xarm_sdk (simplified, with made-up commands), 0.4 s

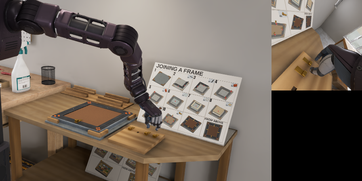R 304 -554 52, 0 1 -100, -21 -98 -1, 15, tips 13 20 104, 13 58 105, 6 37 63, -8 34 56, -18 32 50. Base. Camera -907 -792 585, 92 24 -29, 27 -96 6
arm.set_servo_cartesian([304.0, -554.5, 52.0, -179.7, 0.1, -12.4])
arm.set_gripper_position(162)
arm.move_thumb(13.1, 19.7, 104.1)
arm.move_index(12.6, 58.4, 105.0)
arm.move_middle(5.5, 36.9, 62.6)
arm.move_ring(-8.0, 33.6, 55.6)
arm.move_little(-17.7, 32.4, 50.2)
base.move(0.0, 0.0, 0.0)

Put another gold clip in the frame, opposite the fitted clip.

arm.set_servo_cartesian([304.6, -564.3, 41.3, -180.0, 0.1, -14.7])
arm.set_gripper_position(167)
arm.move_thumb(13.2, 19.6, 104.1)
arm.move_index(12.5, 58.5, 105.0)
arm.move_middle(5.5, 36.2, 61.7)
arm.move_ring(-8.1, 34.2, 55.1)
arm.move_little(-18.0, 33.0, 49.5)
base.move(0.1, 0.1, 0.0)
